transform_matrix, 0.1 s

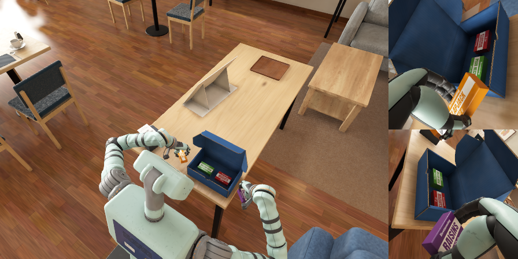R 427 -207 152, 0 0 -100, 65 76 0, 57, tips 13 3 105, 18 73 105, 4 73 105. L 451 171 143, 2 9 -100, -79 62 4, 31, tips 13 -17 104, 18 -60 105, 3 -60 106. Base. Camera -112 -298 1195, 54 37 -76, 56 -83 -1
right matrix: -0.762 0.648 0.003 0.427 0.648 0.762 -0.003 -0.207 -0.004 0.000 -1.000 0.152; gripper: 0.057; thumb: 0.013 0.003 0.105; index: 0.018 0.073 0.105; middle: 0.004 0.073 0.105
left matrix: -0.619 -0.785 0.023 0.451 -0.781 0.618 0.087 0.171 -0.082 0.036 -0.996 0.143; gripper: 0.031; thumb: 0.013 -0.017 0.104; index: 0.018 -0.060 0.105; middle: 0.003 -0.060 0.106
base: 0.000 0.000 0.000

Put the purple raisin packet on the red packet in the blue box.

right matrix: -0.762 0.648 0.003 0.427 0.648 0.762 -0.002 -0.207 -0.004 0.000 -1.000 0.152; gripper: 0.042; thumb: 0.014 0.020 0.104; index: 0.017 0.062 0.104; middle: 0.003 0.066 0.105
left matrix: -0.495 -0.868 0.036 0.466 -0.857 0.494 0.143 0.144 -0.143 0.040 -0.989 0.138; gripper: 0.016; thumb: 0.014 -0.032 0.101; index: 0.017 -0.049 0.103; middle: 0.003 -0.054 0.104
